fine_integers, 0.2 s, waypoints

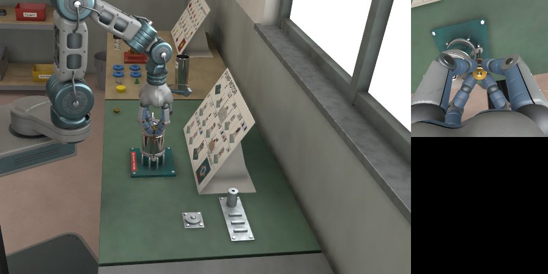R 374 -196 175, 0 0 -100, -99 -10 0, 17, tips 0 -17 156, 17 0 157, 0 18 157, -18 0 157. Base. Camera -338 -1310 919, 55 66 -50, 80 -60 8
37356,-19649,17471,-23285,21040,26,1671,0,-1738,15628,1741,0,15731,0,1833,15684,-1821,0,15706,0,0,0

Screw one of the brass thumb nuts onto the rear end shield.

37356,-19654,17564,-23738,20527,28,259,0,-1338,15428,941,0,15331,0,1033,15284,-1021,0,15307,1,0,1
